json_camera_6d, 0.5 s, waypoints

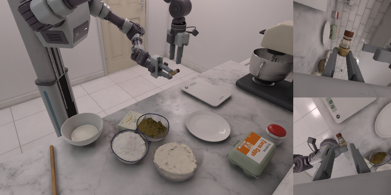R 133 -172 844, 0 81 58, 44 52 -73, 44. L 119 -108 861, 60 47 -64, -2 -80 -60, 25. Camera 542, 1 -81 -58
{"right": {"position": [0.133, -0.172, 0.844], "rotation": [0.897, -0.255, 0.362, 0.443, 0.524, -0.728], "gripper": 0.044}, "left": {"position": [0.119, -0.108, 0.861], "rotation": [0.800, -0.375, 0.469, -0.019, -0.796, -0.605], "gripper": 0.025}}

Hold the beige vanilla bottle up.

{"right": {"position": [0.129, -0.177, 0.835], "rotation": [0.902, 0.256, -0.348, -0.432, 0.520, -0.736], "gripper": 0.044}, "left": {"position": [0.120, -0.108, 0.859], "rotation": [0.579, -0.813, -0.054, -0.552, -0.342, -0.761], "gripper": 0.020}}
